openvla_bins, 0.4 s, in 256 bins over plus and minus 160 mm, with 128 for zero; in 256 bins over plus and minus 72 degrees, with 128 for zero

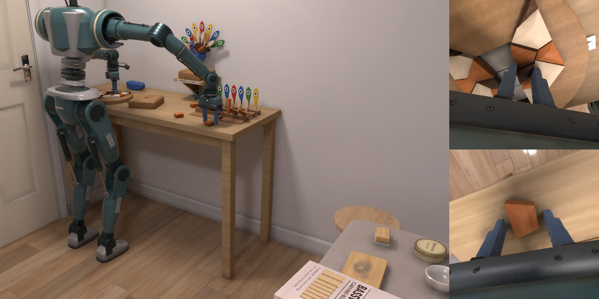R -68 -137 2094, -1 94 35, -77 -23 59, 58. L -637 -340 2543, 0 93 36, 36 33 -87, 23. Base. Camera 643, 0 -93 -36

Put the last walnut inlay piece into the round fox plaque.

128 128 128 128 128 128 81 128 128 128 128 128 128 88 128 128 128
